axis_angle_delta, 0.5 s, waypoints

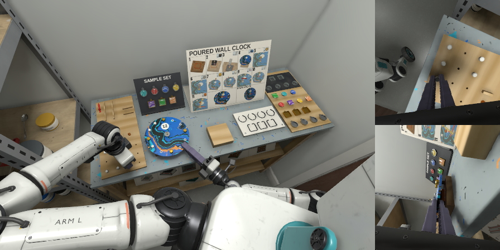R 336 309 42, 39 92 0, 0 0 -100, 6. L 177 499 31, 0 0 -100, 38 92 0, 11. Base. Camera 23 207 744, 51 16 -85, 36 -93 4

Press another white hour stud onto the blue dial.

right position: 0.0 0.0 0.0; rotation: -0.06 -0.92 -0.39 0.1; gripper: 0.0
left position: 2.8 -3.0 4.0; rotation: 0.30 -0.85 0.42 0.1; gripper: 0.0
base: 0.0 0.0 0.0
